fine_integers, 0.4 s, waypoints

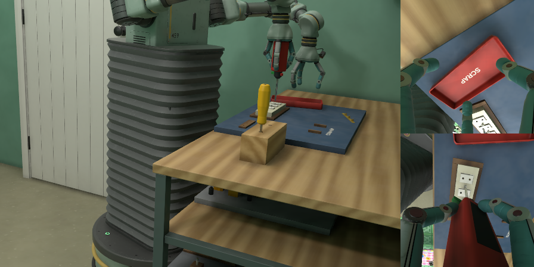R 400 199 985, 5 1 -100, 100 -3 5, 37, tips 0 -23 144, 24 13 146, -27 11 146. L 393 407 902, 0 0 -100, 95 33 0, 93, tips 0 55 147, 47 -27 147, -47 -27 147. Base. Camera 1322 -1196 1180, -65 71 -27, 72 69 6
40002,19850,98541,22263,21710,675,3688,0,-2262,14431,2431,1278,14592,-2698,1126,14624,39268,40686,90189,-18226,-25575,4,9317,0,5532,14660,4683,-2706,14691,-4714,-2706,14693,0,0,0

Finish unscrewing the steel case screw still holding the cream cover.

39782,19728,97811,22169,21809,654,2221,0,152,13125,-1117,-630,12184,1172,-672,12122,39287,40667,90198,-18223,-25576,0,9347,0,5541,14662,4689,-2695,14684,-4751,-2716,14693,-1,-2,1
